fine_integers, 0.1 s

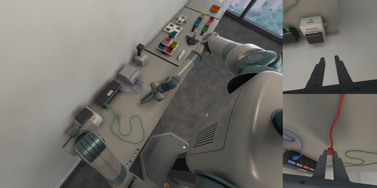R 450 -160 61, 45 53 -72, -76 65 0, 17. L 588 251 311, 70 0 -71, -1 100 0, 30. Base. Camera 265 214 935, 23 -42 -88, -83 -55 4
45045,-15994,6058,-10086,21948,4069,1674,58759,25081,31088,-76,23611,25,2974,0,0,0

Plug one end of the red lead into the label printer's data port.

47168,-9256,6357,-7494,22722,2960,0,58781,25111,31059,-75,23608,21,2974,20,5,5
